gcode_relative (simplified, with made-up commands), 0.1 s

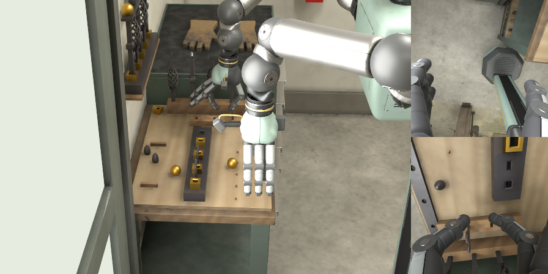R 484 -305 983, 7 0 -100, 100 -3 7, 26, tips 0 -23 145, 23 101 131, 0 21 147, -23 102 129. L 408 338 1183, 0 0 -100, 0 -100 0, 126, tips 0 76 145, 23 -74 147, 0 -74 147, -23 -74 147. Base. Camera 479 1578 2025, 3 -85 -52, -100 -3 -1

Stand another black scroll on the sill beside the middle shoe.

T1 G91 G1 X-6.9 Y-19.0 Z-0.5 A0.5 B-0.5 C0.0 S25.7
T2 G91 G1 X0.1 Y-0.3 Z0.0
